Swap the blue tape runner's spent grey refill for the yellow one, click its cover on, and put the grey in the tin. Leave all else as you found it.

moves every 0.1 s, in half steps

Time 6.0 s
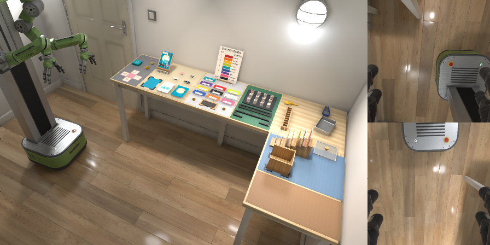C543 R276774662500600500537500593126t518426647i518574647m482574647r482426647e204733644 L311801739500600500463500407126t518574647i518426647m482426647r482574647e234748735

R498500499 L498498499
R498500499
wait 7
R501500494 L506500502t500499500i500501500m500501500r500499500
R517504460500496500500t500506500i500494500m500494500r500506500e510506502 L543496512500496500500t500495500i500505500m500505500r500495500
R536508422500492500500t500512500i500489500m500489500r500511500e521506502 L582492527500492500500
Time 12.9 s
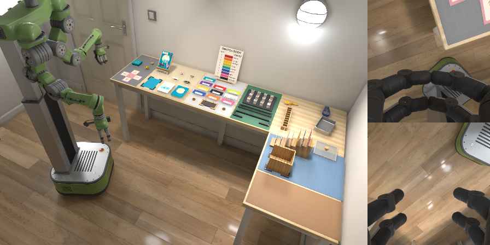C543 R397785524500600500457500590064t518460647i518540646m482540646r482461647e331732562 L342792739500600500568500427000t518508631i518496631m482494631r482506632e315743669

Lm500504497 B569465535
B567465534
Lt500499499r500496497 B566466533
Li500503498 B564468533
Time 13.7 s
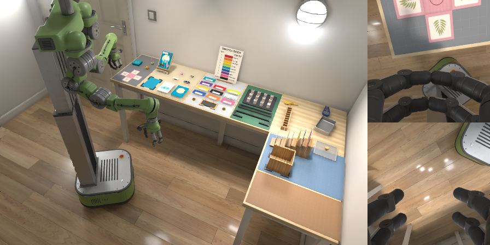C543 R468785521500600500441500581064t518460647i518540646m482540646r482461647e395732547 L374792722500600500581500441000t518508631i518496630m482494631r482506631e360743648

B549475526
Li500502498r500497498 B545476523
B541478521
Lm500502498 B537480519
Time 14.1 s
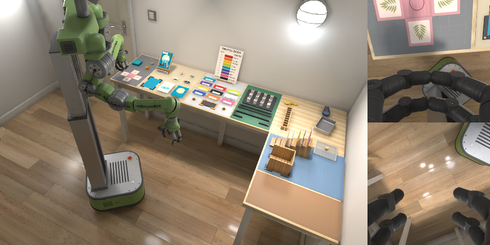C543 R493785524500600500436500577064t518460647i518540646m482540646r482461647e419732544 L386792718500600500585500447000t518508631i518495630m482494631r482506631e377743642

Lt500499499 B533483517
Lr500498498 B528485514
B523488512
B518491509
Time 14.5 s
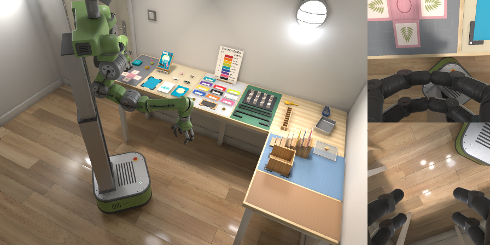C543 R509785526500600500433500574064t518460647i518540646m482540646r482461647e434732543 L394792715500600500587500450000t518508630i518495630m482494630r482506630e388743639

B513493507
B508495504
hold
B503499501
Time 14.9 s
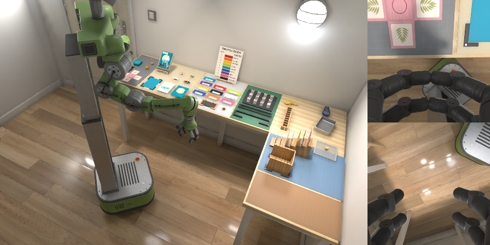C543 R514785527500600500432500573064t518460647i518540646m482540646r482461647e439732543 L396792714500600500588500452000t518508630i518495630m482494630r482506630e392743639

B506497503
B512494507
B517490509
B523488512
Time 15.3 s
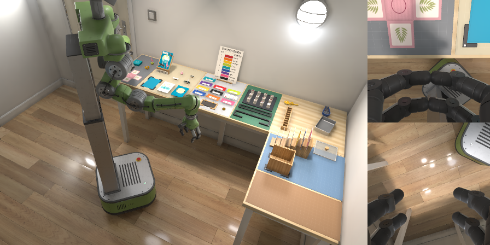C543 R519784529501600500430500572064t518460647i518540646m482540646r482461647e445732543 L397792714500600500588500453000t518508630i518495630m482494630r482506630e395743638

B528485514
B532484516
B536481518
B540479521
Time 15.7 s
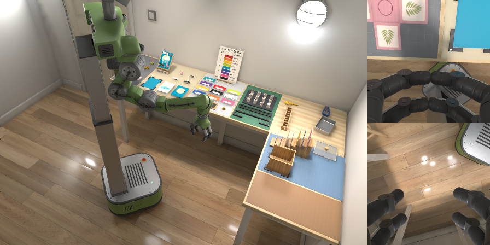C543 R536785532500600500427500569064t518460647i518540646m482540646r482461647e461732543 L407792712500600500590500457000t518508630i518495630m482494630r482506630e407743636

B544477523
B548476524
B552474526
B555472528
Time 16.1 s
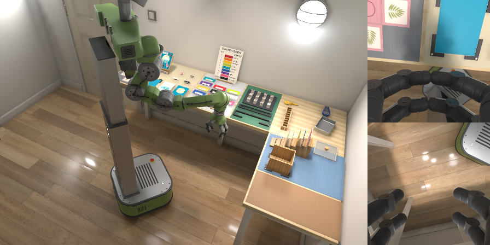C543 R561785539500600500423500563064t518460647i518540646m482540646r482461647e485732545 L419792710500600500593500463000t518508630i518495630m482494630r482506630e426743634

B558470530
B561469531
B563468532
Lm500502499 B565468533
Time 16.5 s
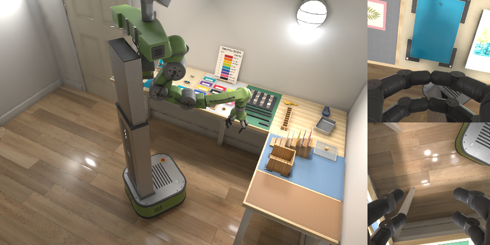C543 R593785550500600500417500556064t518460647i518540646m482540646r482461647e516732550 L436792708500600500596500472000t518508630i518495630m482494630r482506630e449743633

B566467534
B568466535
B569466535
B569466535
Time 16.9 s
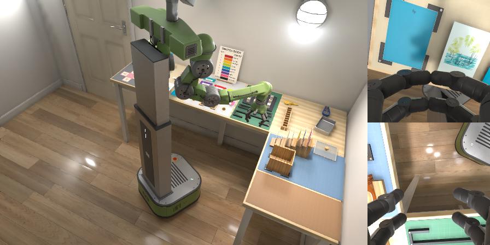C543 R626785567500600500412500548064t518460647i518540646m482540646r482461647e550732558 L455792708500600500598500481000t518508630i518495630m482494630r482506630e475743635

B569465535
B569465535
B569466535
B567467534
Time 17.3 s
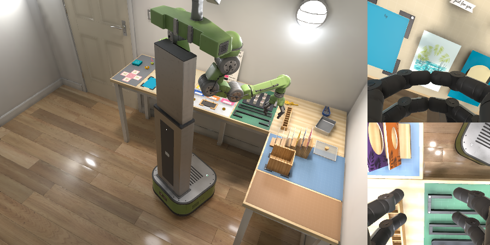C543 R659785587500600500408500539064t518460647i518540646m482540646r482461647e584732571 L474792710500600500600500491000t518508630i518495630m482494630r482506630e501743639

B565467534
B564468533
B562469532
B560470530
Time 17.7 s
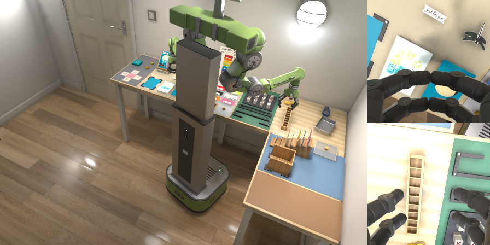C543 R687785609500600500405500530064t518460647i518540646m482540646r482461647e614732585 L492792713500600500600500501000t518508630i518495630m482494630r482506630e525743646

B556471528
B553472527
B550474526
B547476524
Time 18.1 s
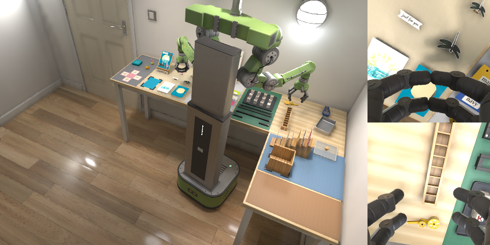C543 R710785629500600500402500522064t518460647i518540646m482540646r482461647e638732600 L506792718500600500600500509000t518508630i518495630m482494630r482506630e545743653

B543479522
B538480519
B533482517
B529485515
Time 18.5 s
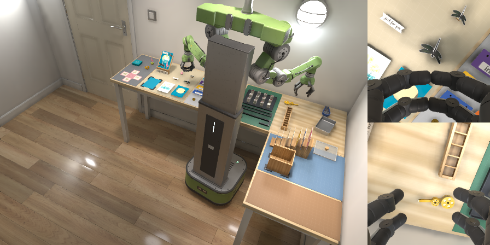C543 R725785644500600500401500517064t518460647i518540646m482540646r482461647e655732611 L517792722500600500599500515000t518508630i518495630m482494630r482506630e559743659

Lr500498499 B525488513
B520490510
B515492508
B510494505
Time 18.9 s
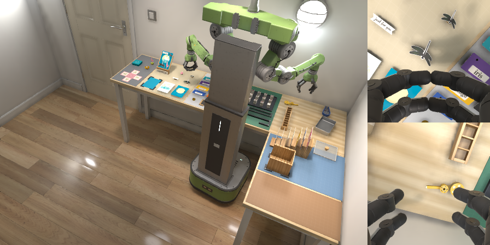C543 R732785653500600500401500513064t518460647i518540646m482540646r482461647e664732618 L522792724500600500598500518000t518508630i518495630m482494630r482507630e566743663

hold
Li500503499
hold
hold
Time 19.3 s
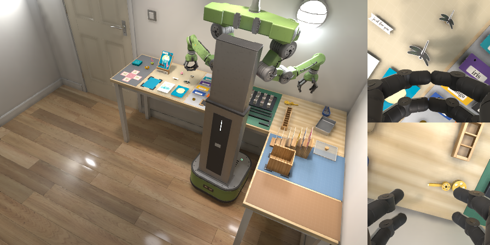C543 R733785654500600500401500513064t518460647i518540646m482540646r482461647e665732619 L523792724500600500598500518000t518508630i518495630m482494630r482507630e568743663

hold
hold
hold
hold
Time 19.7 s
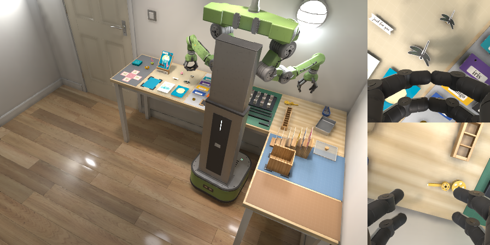C543 R733785654500600500401500513064t518460647i518540646m482540646r482461647e665732619 L523792724500600500598500518000t518508630i518496630m482494630r482507630e567743663

hold
hold
R499500497 L499502497m500501499
R498512499e500514500 L498512499e500514500
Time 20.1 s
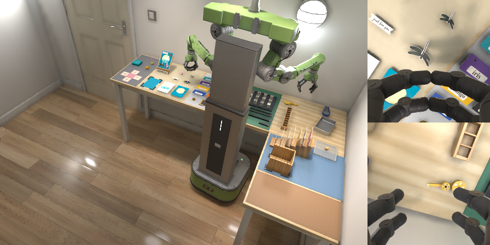C543 R733785654500600500401500513064t518460647i518540646m482540646r482461647e665732619 L523792724500600500598500518000t518508630i518496630m482493630r482506630e567743663

R498530499e500530500 L500530500e500530500
R498544499e500542500 L500544500m500502499e500542500
R501546498e500544500 L501546498e500544500
R501540498e500544500 L499540497e500544500
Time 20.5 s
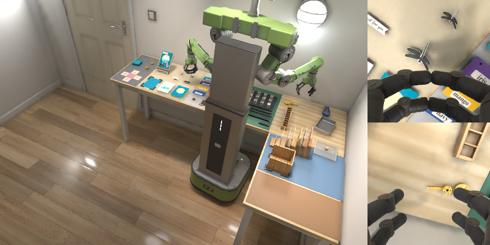C543 R733793654500600500401500513064t518460647i518540646m482540646r482461647e665740619 L523800724500600500598500518000t518508630i518496630m482493630r482506630e567750663

R499526497e500532500 L498528499e500532500
R498510499 Le499514502
hold
hold
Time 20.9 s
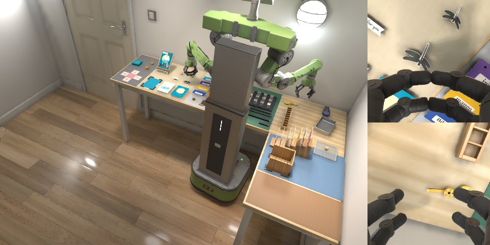C543 R733797654500600500401500513064t518460647i518540646m482540646r482461647e665744619 L523804724500600500598500518000t518508630i518496630m482493630r482506630e567754663

L499500497i500502499
hold
R514502493500502500500
R545512480500508500500e534516508 Le500498500
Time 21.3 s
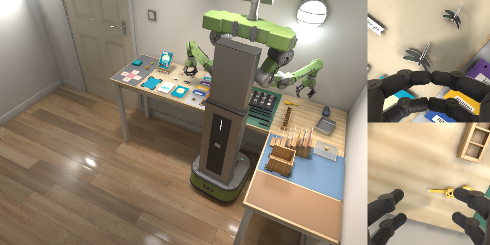C543 R735797654500600500401500514064t518460647i518540646m482540646r482461647e666744619 L523804724500600500598500518000t518508630i518496630m482493630r482506630e567754663

R574520471500514500500
R587524466500518500500
R589520466500518500500 Lm500503499
R587522466501518498500
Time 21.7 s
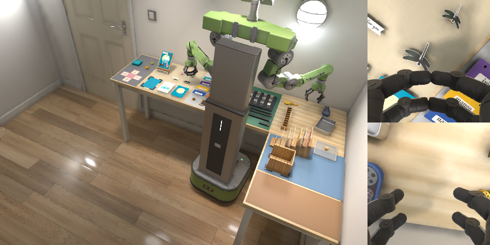C543 R753802647499600500403499526064t518460647i518540646m482540646r482461647e679746621 L523803724500600500598500518000t518508630i518496630m482493630r482506630e567754663

R587520466499516497500
R585522465499516497500
R585520465501518498500
R586522467501518498500
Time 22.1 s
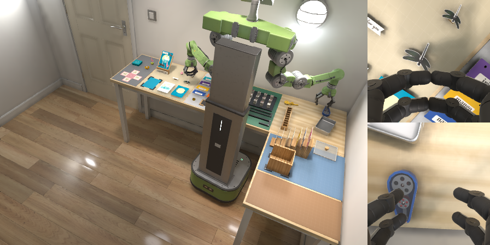C543 R771806640499600500407499538064t518460647i518540646m482540646r482461647e694744622 L523804724500600500598500518000t518508630i518496630m482494630r482507630e567754663

R574518471499514497500 Lm500502499
R540510482499508497500
R511502494
hold
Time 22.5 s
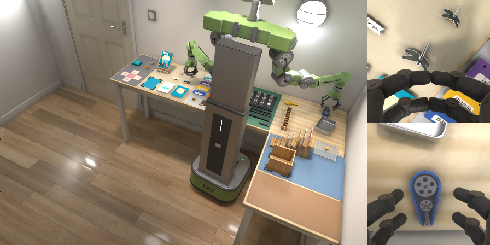C543 R779809637499600500409499542064t518460647i518540646m482540646r482461647e703741622 L523803724500600500598500518000t518508630i518496630m482494630r482507630e567754663

R496496500
R496498500501500498500
hold
L497500501
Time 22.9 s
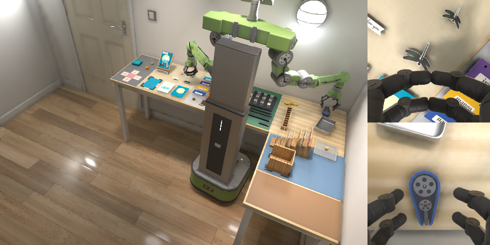C543 R778809637500600500409500542064t518460647i518540646m482540646r482461647e703742622 L523804724500600500598500518000t518508630i518496630m482494630r482507630e567754663

hold
hold
hold
R511508516
R522522529 Lt500499499
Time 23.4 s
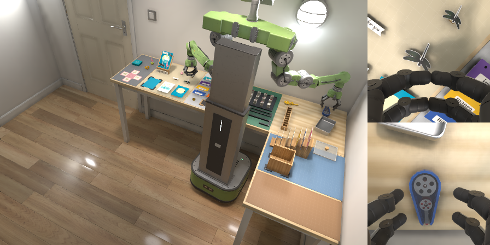C543 R779809638500600500409500542064t518460647i518540646m482540646r482461647e704742622 L522804724500600500598500518000t518508630i518496630m482494630r482507630e567754663

R521536527
R510542511
R500534500
R497520497
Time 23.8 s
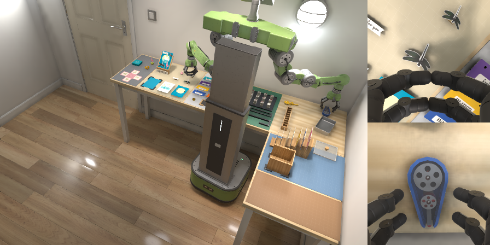C543 R782817642499600500409499542064t518460647i518540646m482540646r482461647e708742624 L523804725500600500598500518000t518509630i518496630m482494630r482507630e567754663

R496514498
R498512499
hold
R498502499
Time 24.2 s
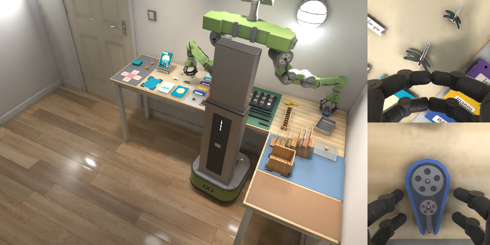C543 R782820641500600500409500542064t518460647i518540646m482540646r482461647e708742624 L522804724500600500598500518000t518509630i518496630m482494630r482507630e567754663

hold
hold
R498496499
hold
R496496500
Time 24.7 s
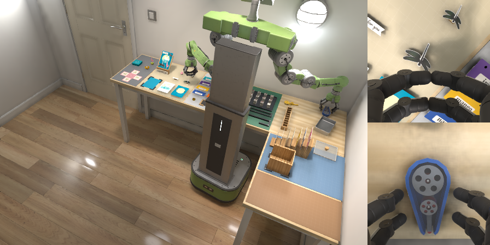C543 R782820641500600500409500542064t518460647i518540646m482540646r482461647e708743624 L522804724500600500598500518000t518509630i518496630m482494630r482507630e567754663

hold
hold
R497498501
hold
hold
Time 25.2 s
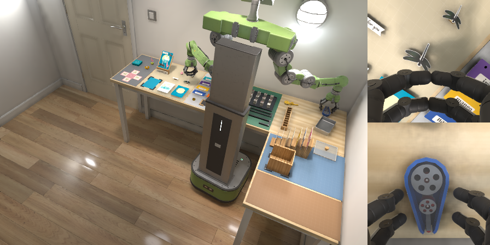C543 R782820642500600500409500542064t518460647i518540646m482540646r482461647e708743624 L523804724500600500598500518000t518509630i518496630m482494630r482507630e567754663

Rt500505500i500495500m500495500r500505500
hold
Rt500505500i500495500m500495500r500505500
Rt500505500i500495500m500495500r500505500
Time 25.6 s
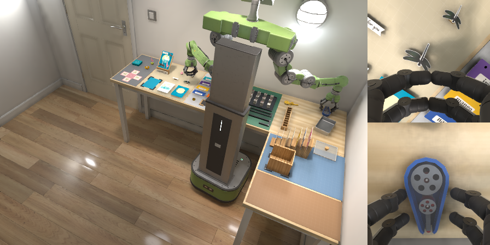C543 R782820642500600500409500542054t518465647i518536647m482536647r482465647e708743624 L523804724500600500598500518000t518509630i518496630m482494630r482507630e567754663

Rt500505500i500495500m500495500r500505500
Rt500505500i500495500m500495500r500505500
Rt500501500i500495500m500495500r500505500
Ri500501500m500495500r500505500
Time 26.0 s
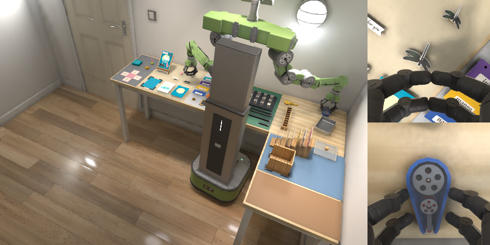C543 R782820642500600500409500542049t518468647i518533647m482530647r482471647e708743624 L523804724500600500598500518000t518509630i518496630m482494630r482507630e567754663

Rm500495500r500505500
Ri500501500m500495500r500505500
Rm500495500r500505500
Rm500495500r500505500
Rt500507499i500491499m500492498r500508498
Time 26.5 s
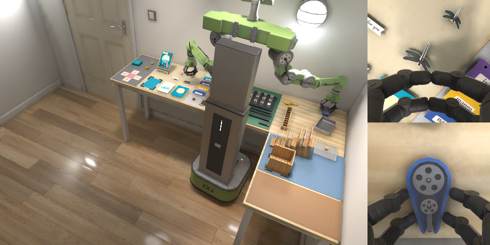C543 R782820642500600500409500542050t518468647i518534647m482525647r482476647e708743624 L523804724500600500598500518000t518509630i518496630m482494630r482507630e567754663

Rt500520494i500472492m500474490r500526490
Rt500531488i500457482m500459478r500541478 Lt500498500
Rt500534485i500453477m500455473r500545473 Lt500498500
Rm500455474 Lt500498499
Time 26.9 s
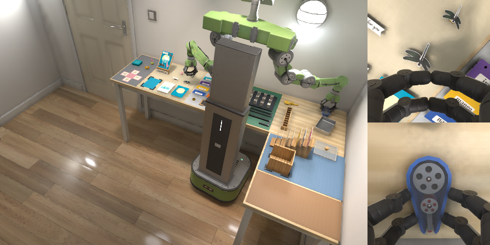C543 R782820642500600500409500542044t518472646i518531646m482523646r482479646e708743624 L523804724500600500598500518000t518508631i518495630m482494630r482507630e567754663

Rr500543475
hold
Li500503498m500501499
hold
Rt500517495i500474492m500475491r500524491
Rt500499500i500499500m500499500r500501500 Lm500502499
Ri500501500m500501500r500499500
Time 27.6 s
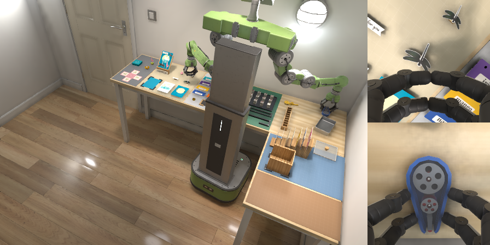C543 R782820642500600500409500542047t518470646i518532647m482525646r482477646e708743624 L523804724500600500598500518000t518508630i518496630m482493630r482506630e567754663

Rt500499500i500501500m500501500r500499500 Li500502499
Rt500499500i500501500m500501500r500499500 Lt500499499
Ri500501500
R496500498
R496504498e502494501
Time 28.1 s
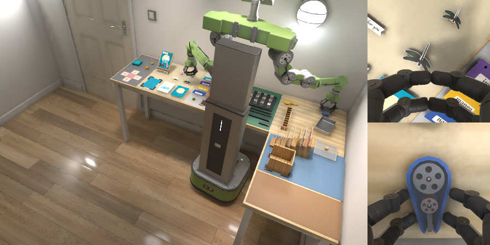C543 R782820642500600500409500542050t518468646i518534647m482526646r482475646e708743624 L523804724500600500598500518000t518509630i518496630m482493630r482506630e567754663

R498504499
hold
hold
R498498499
Rt500501500
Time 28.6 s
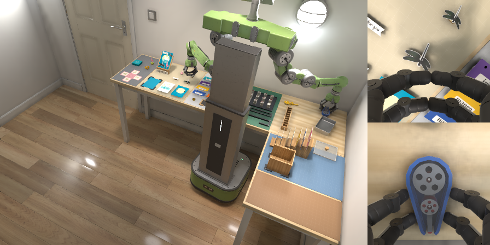C543 R782821642500600500409500542049t518469646i518534647m482526647r482476646e708742624 L523804724500600500598500518000t518509630i518496630m482493630r482506630e567753663

Rt500504500i500495500m500495500r500505500
Lm500503499
Rt500499500i500499500m500500501r500499500
Rt500512497i500482496m500483494r500517494
Rt500525492i500464487m500465484r500534484
Rt500535485i500453477m500454473r500545473
Rm500456475r500544474
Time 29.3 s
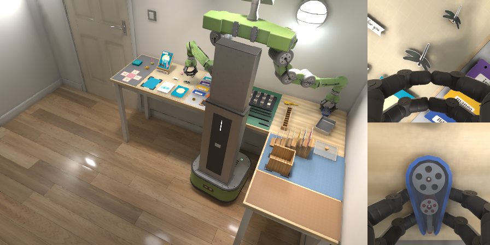C543 R782821642500600500409500542044t518471646i518531646m482523646r482478646e708742624 L523804724500600500598500518000t518509630i518496630m482494630r482507630e567753663

Rt500532486 Lm500502499
Rm500456475
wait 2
R498480499 L498502499503538499500
R496462494500504500500 L498502499503576499500e500520500
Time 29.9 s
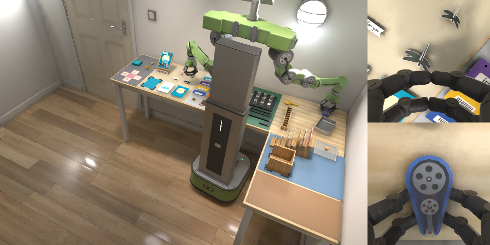C543 R782820642500600500409500542043t518472646i518531646m482523646r482479646e708742624 L523804724500600500600500509000t518509630i518496630m482494630r482507630e567754663

R487446475500526500500 L498502499504594500500
R477444453500550500500 L496502498504594500500
R473448441500564500500 L496500498504594500500
R472462438500566500500 L496502498504594500500
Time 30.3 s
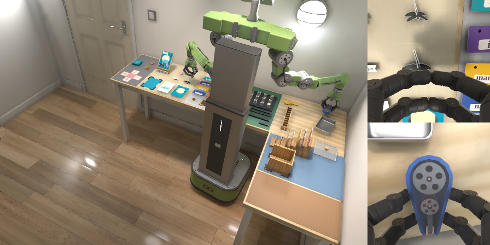C543 R778809634501600500425500567043t518472646i518531646m482523646r482479646e702744620 L523804724501600503584501445000t518509630i518496630m482494630r482507630e568758663

R472478438499568502500 L498500499506596501500
R472490438499568502500 L498502499506596502500
R472496438499568502500 L498502499507594505500
R472496438500566500500 L498502499507594505500
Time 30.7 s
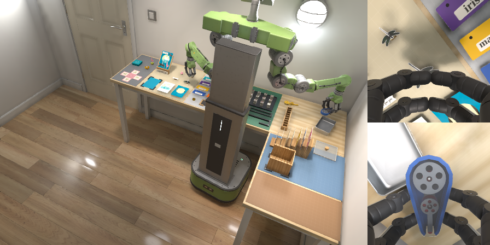C543 R773806621500600500465500594043t518472646i518531646m482523646r482479646e696747615 L523804725502600506531505405000t518509630i518496630m482494630r482507630e568761663

R472496438500566500500e475508476 L498500499507594503500
R472494438499566502500 L496500498507596505500
R472494438499566502500 L496502498507596505500
R474496439500566500500 L498502499508594508500
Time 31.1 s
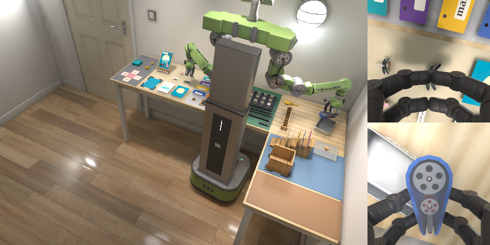C543 R768806609500600500512500599043t518472646i518531646m482523646r482479646e691749610 L523804724504599509464510407000t518509630i518496630m482494630r482507630e568764663

R473496441500566500500 L498502499508594508500
R473496441500566500500 L498500499508594508500
R472496438499566502500 L498500499508594508500
R472496438499566502500 L498502499509594510500
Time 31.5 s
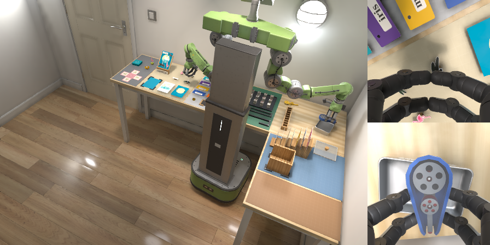C543 R762805596500600500556500583043t518472646i518531646m482523646r482479646e686752606 L523804725505599512414511450000t518509630i518496630m482494630r482507630e568766663

R474494439500564500500 L498502499509594510500
R474494439500564500500 L498502499510594511500
R471496440500566500500 L496502498510594511500
R471498440499566502500 L498500499510588511500
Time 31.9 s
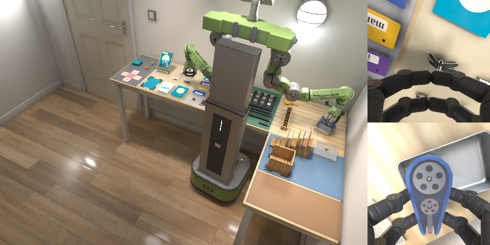C543 R757804584500600501588499548043t518472646i518531646m482523646r482479646e683754602 L523805724506599515401504515000t518509630i518496630m482494630r482507630e568769663

R472496438499566502500 L498500499505556509500
R474494439500566500500 L498500499501522503500
R474496439498566499500r500542476 L498500499500504500500
R474496443499562502500
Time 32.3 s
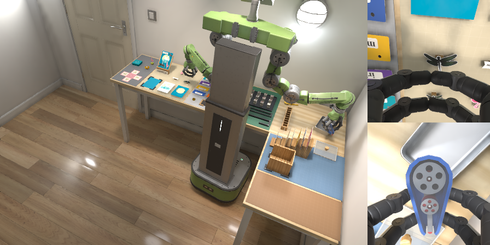C543 R752804571500600500600500502043t518472646i518531646m482523646r482479646e681756598 L522805724507598516408500540000t518509630i518496630m482494630r482507630e568770663

R483496464500540500500e496494489
hold
hold
hold
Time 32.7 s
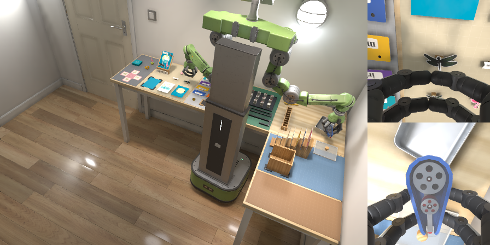C543 R750804566500600500599500485043t518472646i518531646m482523646r482479646e680755597 L522805724507598516408500539000t518509630i518496630m482494630r482507630e568769663

hold
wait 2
R500500500
hold
hold
